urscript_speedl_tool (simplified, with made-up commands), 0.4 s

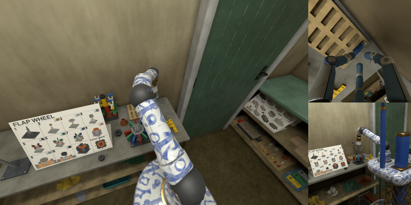R -24 644 686, -6 98 17, 83 -4 56, 26, tips 0 -21 147, 19 11 147, -18 11 147. Base. Camera 748, 0 72 70, 100 0 0

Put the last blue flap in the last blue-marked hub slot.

speedl(in_tool([-0.004, 0.004, 0.049, -0.02, 0.07, 0.43]), a=5)
rq_move(208)
set_thumb([0.000, 0.000, 0.000])
set_index([0.000, 0.000, 0.000])
set_middle([0.000, 0.000, 0.000])
set_base([0.000, 0.000, 0.000])
